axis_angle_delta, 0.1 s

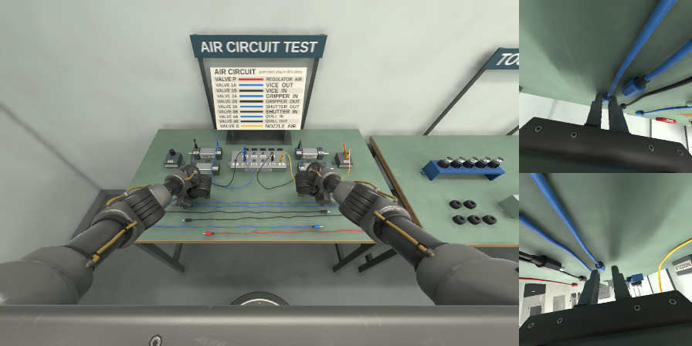R 570 -341 25, 2 -77 -63, 100 3 0, 22. L 558 392 16, 1 77 -64, -100 1 0, 12. Base. Head 0 52. Camera 122 1 777, 62 0 -78, 0 -100 0

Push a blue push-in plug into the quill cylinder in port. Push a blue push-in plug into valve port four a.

right position: 0.2 0.0 -1.0; rotation: 0.91 -0.28 0.32 0.5; gripper: 2.2
left position: 0.1 0.0 -0.2; rotation: -0.03 0.61 -0.79 0.1; gripper: 0.0
base: 0.0 0.0 0.0
